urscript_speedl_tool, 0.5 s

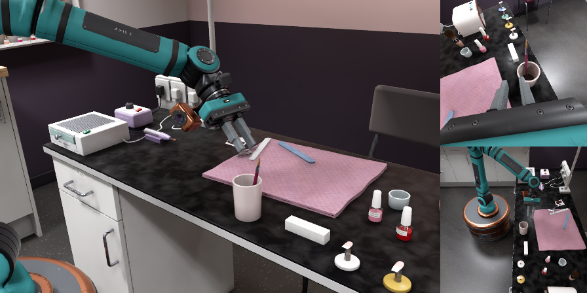R 40 379 936, 46 70 -55, -77 0 -64, 23. Camera 529, -2 38 93, 100 5 0

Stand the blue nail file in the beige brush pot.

speedl(in_tool([-0.112, -0.193, -0.059, -0.13, -0.14, 0.15]), a=5)
rq_move(178)
